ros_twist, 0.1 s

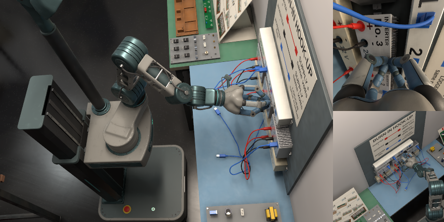R 642 52 258, 96 1 -27, 20 -70 69, 6, tips 0 -14 158, 9 0 155, 0 12 156, -13 0 158. Base. Camera 469 -579 1377, -15 48 -87, 99 3 -16

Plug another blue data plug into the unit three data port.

twist: {linear: {x: 0.000, y: 0.000, z: 0.000}, angular: {x: 0.00, y: 0.00, z: 0.00}}
gripper: {position: 0.000}
thumb: {thumb_x: 0.000, thumb_y: 0.019, thumb_z: 0.005}
index: {index_x: 0.000, index_y: 0.000, index_z: 0.000}
middle: {middle_x: 0.000, middle_y: -0.011, middle_z: 0.006}
ring: {ring_x: 0.019, ring_y: 0.000, ring_z: 0.004}
cmd_vel: {linear: {x: 0.000, y: 0.000}, angular: {z: 0.00}}
